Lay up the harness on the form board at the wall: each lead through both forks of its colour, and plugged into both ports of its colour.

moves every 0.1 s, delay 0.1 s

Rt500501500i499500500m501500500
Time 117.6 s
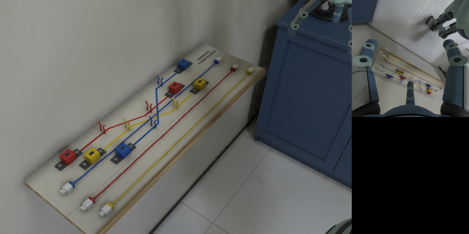C544 R589616438499600500445499416142t500418647i571541647m429541647e588535352

R499500501500502500500t500512500i490494500m510494500
R497501502500505500500
R495501503500511500500t500510499i491495499m509495499
R492501505500518500500t500507499i491495499m509495499
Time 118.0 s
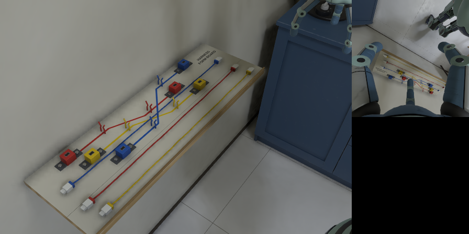C544 R588616438499600500440499420125t500429647i561535647m439535647e588535353

R488502507500523500500t500506500i490495500m510495500
R486503509500527500500t500505500i490494500m510494500
R485503509500529500500t500506500i489494500m511494500
R485503509500530500500t500507500i490494500m510494500
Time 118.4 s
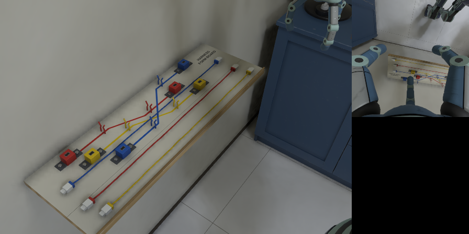C544 R583617441500600500415500447102t500437647i550529647m450529647e587536356

R485503508501530500500t500508500i490494500m510494500
R485502508501529500500t500509500i490494500m510494500
R484503508500529500500t500509500i490494500m510494500
R484503509500530500500t500509500i490494500m510494500
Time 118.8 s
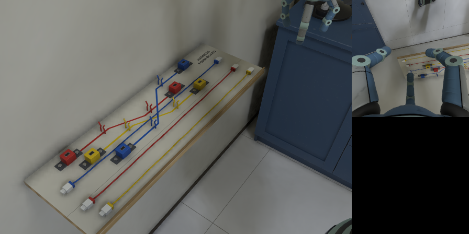C544 R576618445500600500401500489076t500448646i537522647m463522647e586538359

R484503509501530501500t500511500i490494500m510494500
R484503508501530501500t500512500i489494500m511494500
R483502508501528500500t500512500i489494500m511494500
R483502509501523499500t500512500i495497500m505497500
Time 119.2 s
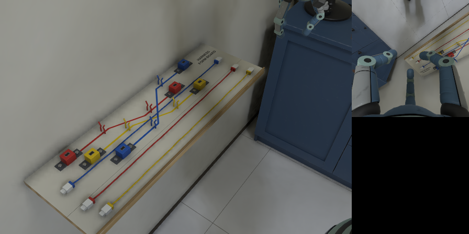C544 R569619449500600500406500534048t500461647i525515647m475515647e584540364

R483503509503514498500t500512500i496497500m504497500
R483503509505503497500t500506500i499499500m501499500
R484503510507492494500t500508497i485491494m515491494
R485502510508482491500t500505500i499499500m501499500
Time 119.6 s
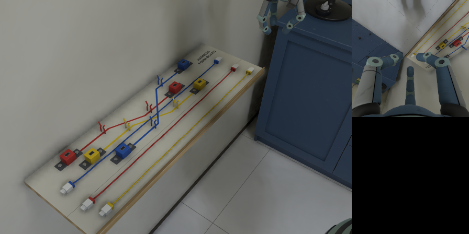C544 R562620453505600506412502547032t500474646i520511647m480511647e581541366

R484502510508476489500t500509497i490494495m511494495
R484502510508474488500t500517493i482490489m518490489
R484502510507474486500t500499501i505503502m495503502
R484502510506475485500t500493504
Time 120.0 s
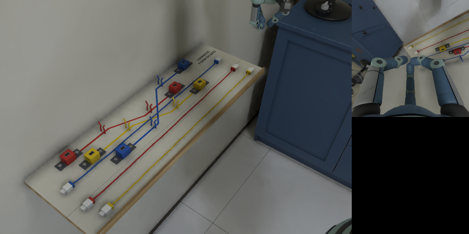C544 R555621458517596521402514514001t500488641i506502640m494502640e577542366

R483502511505475484500
R483501510505476483500
R483502510504477483500
R483502510503477482500
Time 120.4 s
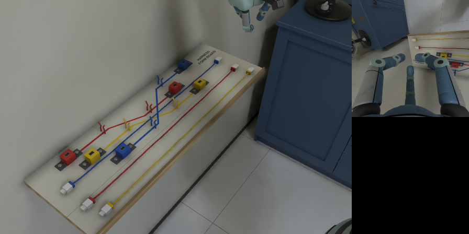C544 R548622463529588537410538480026t500478647i518510646m482510646e572544366

R483502510502478480500
R482503510502479479500
R483503509501481480500
R485502508500484482500
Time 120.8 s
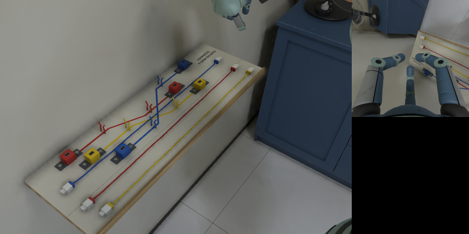C544 R541623467540577551436563455027t500478647i519510646m482510646e566547368

R488502506500488486500
R492502504500492490500
R497501502501496495500
R499500501
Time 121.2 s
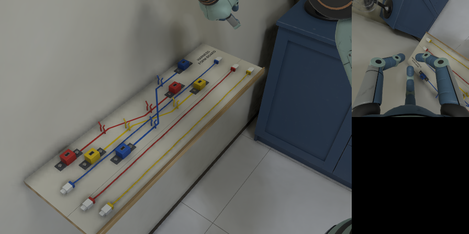C544 R536623470545569557458573446027t500478647i519510646m481510646e561551371

R500499500500500500500
hold
hold
B503497500
B509491500
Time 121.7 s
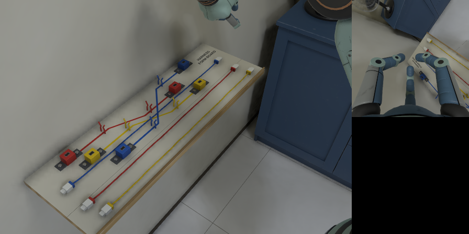C544 R536623470545568558458573446027t500478647i519510646m481510646e560551371

B516482500
B523475500
B526472500
B525474500
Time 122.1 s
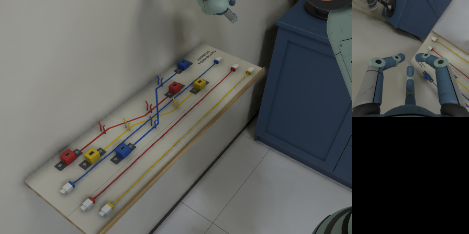C544 R535623479545568558458573446027t500478647i519510646m482510646e559551380

B521478500
B514485500
hold
hold
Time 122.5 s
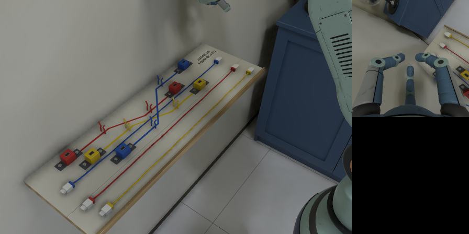C544 R532623493545568557458573446027t500478647i519510646m481510646e557551393

hold
hold
hold
hold
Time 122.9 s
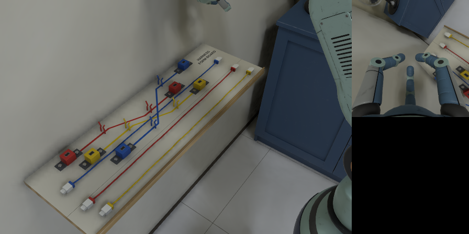C544 R533623492545568558458573446027t500478647i519510646m482510646e557551393

hold
hold
R500502500
R500507500e500507500
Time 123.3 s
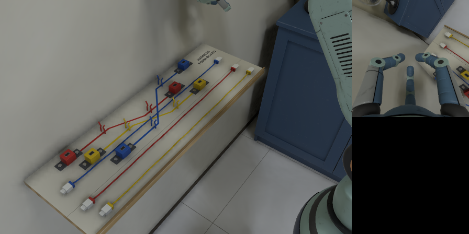C544 R533623492545568558458573446027t500478647i519510646m482510646e557551393

R500514500e500516499
R501520499e501522499
R501523499e500523500
R500524500e499523500
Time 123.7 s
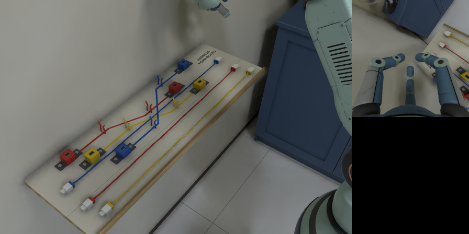C544 R533629492545568558458573446027t500478647i519510646m482510646e557557393

R499522501e499522500
R500521501e500521500
R500520500e500521500
R500519500e500520500
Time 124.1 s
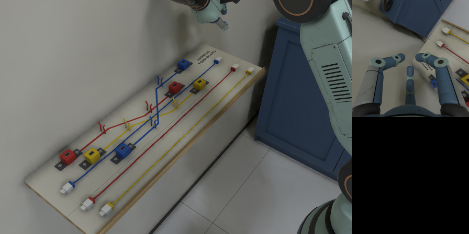C544 R533640493545568558458573446027t500478647i519510646m482510646e556567393

R499520500e499520500
R499519500e499520500
R500522500e499521500
R500522500e499521500
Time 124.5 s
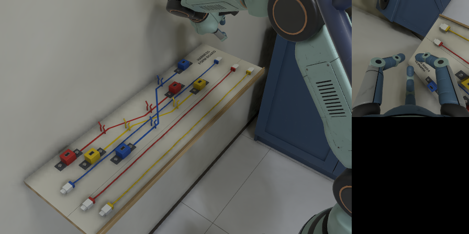C544 R532648493545568558458573446027t500478647i519510646m482510646e556576393

R500521501e499520500
R500520500e499520500
R500515500e500519498
R501508500e501513498
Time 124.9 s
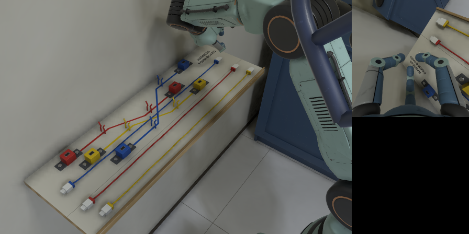C544 R532658493545568558458573446027t500478647i519510646m482510646e556585393

hold
hold
hold
hold
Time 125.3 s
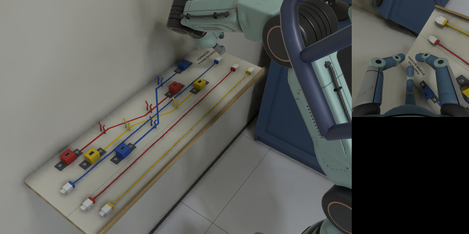C544 R533659493545568558458573446027t500478647i519510646m481510646e556588392

hold
R500506499t500492500i507504500m493504500
R500512498500499500500
R500518498
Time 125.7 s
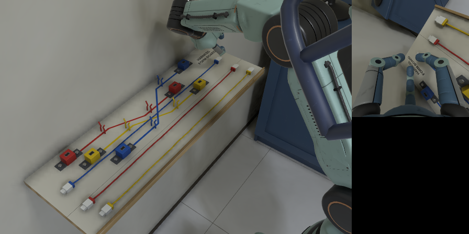C544 R533661493545568558458573446030t500476647i520511646m480511647e556588393

R500521499500498500500
R500519499m499501500
R500513499
R500507499
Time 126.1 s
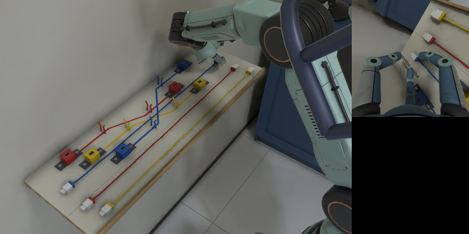C544 R533669492544568559459573445043t500470647i525514646m475514647e555589393

hold
hold
hold
hold
R499506502498500501500t500505500i496498500m504498500
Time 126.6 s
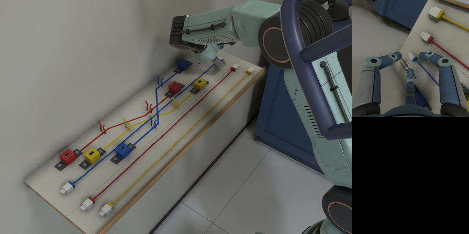C544 R533670492544568559459573445043t500470647i526514646m475515647e555590394

R499512503496500503500
R499516504495501504500t500505500i496498500m504498500
R499517504496501503500t500505500i496498500m504497500
R499515502498501502500t500504498i495497498m505497498
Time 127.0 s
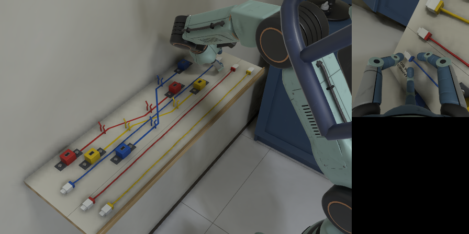C544 R532676493541573554456568442033t500476647i522512647m478513647e554591396

R499510500499500501500t500513494i484491492m516491492
R500508500t500520490i475488486m524488486
hold
Rt500489506i512508508m488508508
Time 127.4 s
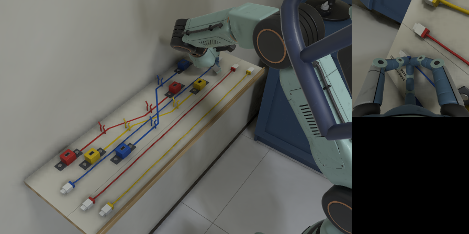C544 R532679493541574553455567441000t500490641i506501638m494502639e553593398

Rt500487506i513510508
Rt500489505i493498498m507498498
Ri481492486m519492486
hold
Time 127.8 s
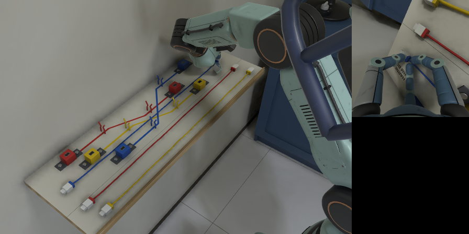C544 R532679493540574553455567441009t500478647i507503641m493503642e553593398

Ri485494488
hold
hold
Rt500501500
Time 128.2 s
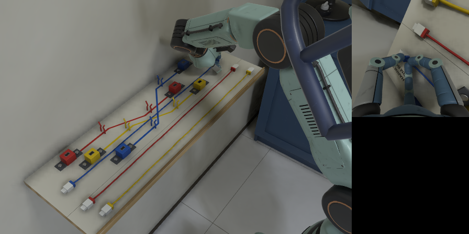C544 R532680493540574553455567441008t500477647i506499639m493499639e553593398

hold
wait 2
R500496500500501501500
R500492500500502502500
R499486500501504506500
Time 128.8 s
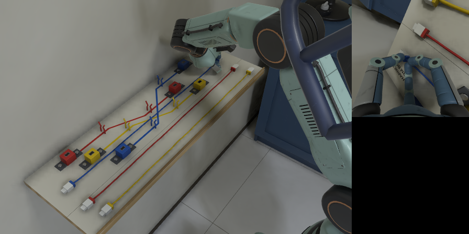C544 R532679493540575553454567441008t500477647i506499639m493498639e553593398

R496481500503506511500
R492478500504510518500
R488477499503514524500
R485478498502518528500
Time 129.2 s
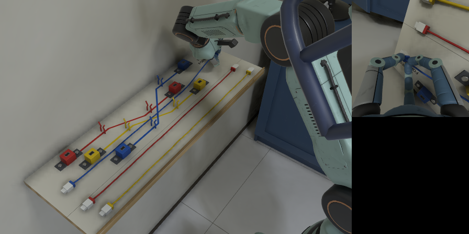C544 R530671493533579552438560449008t500477647i506499639m493498639e557589395

R482480498502521531500
R481481498501522532500
R481483497498522532500
R483487498496523532500
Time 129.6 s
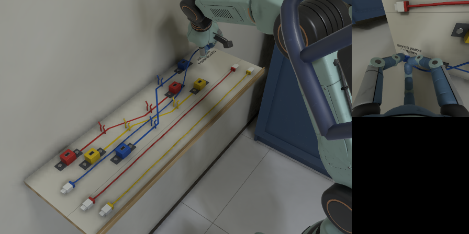C544 R521663492510587548406524475008t500477647i506499639m493498639e561585392

R485492499495523531500
R487496499493523531500
R488499499490523531500
R489503499489522529500
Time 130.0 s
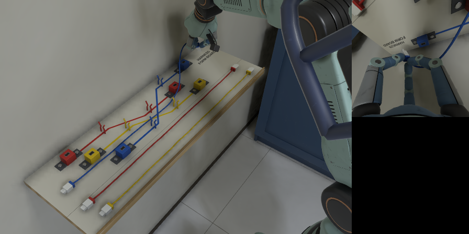C544 R514658491484589542403478510008t500477647i506499639m493498639e565583390

R489505499489519526500
R489506499490515521500
R491506499492511515500
R493506499494507510500
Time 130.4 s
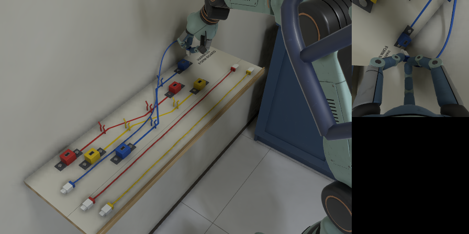C544 R508660491462585536426448543008t500477647i506498638m493498639e567582392

R496505499497503505500
R498503500499501502500
hold
R500500500
